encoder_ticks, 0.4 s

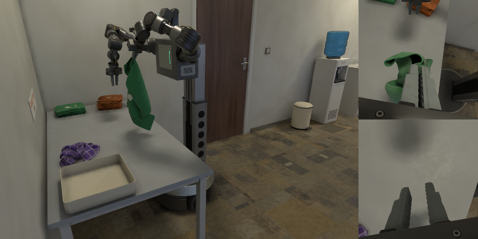R joints 114 19 -113 114 -71 12 73, 482 -160 1072, 5 -7 -100, -95 -33 -2, 22. L joints 115 58 -79 123 -58 37 91, 424 182 1298, 5 -71 -71, -100 -2 -5, 3. Torso joints 810. Base. Camera 893 1627 1454, -44 -82 -36, -88 48 -2
3346,2267,758,3345,1236,2185,2879,22,3359,2713,1150,3449,1387,2473,3086,3,810,0,0,2048

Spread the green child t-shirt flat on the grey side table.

3334,2324,789,3383,1277,2175,2900,62,3361,2711,1151,3451,1388,2472,3091,0,810,0,0,2048
